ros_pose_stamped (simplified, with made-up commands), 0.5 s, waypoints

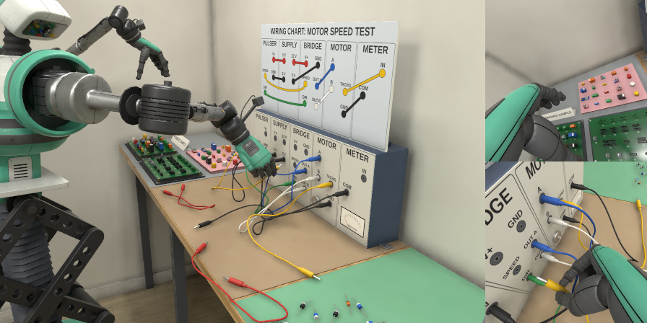R 532 -426 113, 63 15 -77, -18 -93 -33, 0, tips 15 35 125, 16 56 126, 6 45 63, -10 43 56, -22 42 51. L 512 113 353, 0 0 -100, -100 0 0, 96, tips 15 12 123, 21 -106 124, 4 -106 125, -13 -107 122, -28 -104 102. Base. Camera -320 -1164 510, 67 67 -31, 70 -71 -1
right_pose: {position: {x: 0.5325, y: -0.4257, z: 0.1133}, orientation: {x: -0.929, y: 0.143, z: -0.318, w: 0.128}}
right_gripper: {position: 0.0003}
right_thumb: {thumb_x: 0.0146, thumb_y: 0.0354, thumb_z: 0.1246}
right_index: {index_x: 0.0164, index_y: 0.0563, index_z: 0.1256}
right_middle: {middle_x: 0.0065, middle_y: 0.0452, middle_z: 0.0630}
right_ring: {ring_x: -0.0102, ring_y: 0.0427, ring_z: 0.0558}
right_little: {little_x: -0.0218, little_y: 0.0419, little_z: 0.0509}
left_pose: {position: {x: 0.5118, y: 0.1127, z: 0.3533}, orientation: {x: 0.707, y: -0.707, z: 0.002, w: 0.000}}
left_gripper: {position: 0.0960}
left_thumb: {thumb_x: 0.0151, thumb_y: 0.0120, thumb_z: 0.1231}
left_index: {index_x: 0.0211, index_y: -0.1057, index_z: 0.1242}
left_middle: {middle_x: 0.0040, middle_y: -0.1062, middle_z: 0.1253}
left_ring: {ring_x: -0.0125, ring_y: -0.1069, ring_z: 0.1216}
left_little: {little_x: -0.0281, little_y: -0.1044, little_z: 0.1022}
base: {forward: 0.0000, left: 0.0000, turn_left: 0.000}

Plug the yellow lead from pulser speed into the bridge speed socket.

right_pose: {position: {x: 0.5410, y: -0.4273, z: 0.1140}, orientation: {x: -0.940, y: 0.162, z: -0.268, w: 0.135}}
right_gripper: {position: 0.0000}
right_thumb: {thumb_x: 0.0161, thumb_y: 0.0483, thumb_z: 0.1206}
right_index: {index_x: 0.0181, index_y: 0.0451, index_z: 0.1217}
right_middle: {middle_x: 0.0064, middle_y: 0.0452, middle_z: 0.0629}
right_ring: {ring_x: -0.0106, ring_y: 0.0422, ring_z: 0.0563}
right_little: {little_x: -0.0212, little_y: 0.0414, little_z: 0.0512}
left_pose: {position: {x: 0.5119, y: 0.1128, z: 0.3532}, orientation: {x: 0.707, y: -0.707, z: 0.002, w: 0.000}}
base: {forward: 0.0001, left: 0.0000, turn_left: 0.000}
